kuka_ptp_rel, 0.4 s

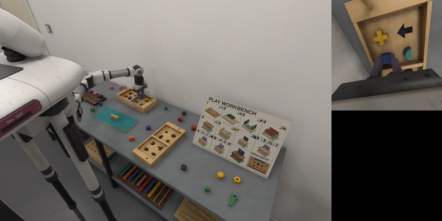R joints -33 90 96 72 89 84 69, 862 -35 870, 0 0 -100, -95 32 0, 24. Torso joints 656. Base. Camera -196 -659 1651, 74 29 -61, 35 -94 -3

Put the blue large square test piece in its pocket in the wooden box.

PTP_REL {A1 0.00, A2 -0.08, A3 0.09, A4 0.01, A5 0.10, A6 -0.13, A7 -0.02}
GRIP(38.8)
